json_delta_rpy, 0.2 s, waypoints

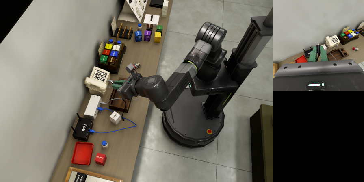R 654 303 459, 64 -51 -57, -65 -76 -4, 11. Base. Camera 627 832 1253, -6 -52 -85, -99 11 0

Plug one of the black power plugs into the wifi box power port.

{"arm": {"position": {"x": 42.8, "y": 100.7, "z": 1.3}, "rotation": {"roll": -4.0, "pitch": -1.6, "yaw": 20.2}, "grip": 0.05}, "base": {"forward": 0.3, "left": 0.0, "turn_left": -0.1}}
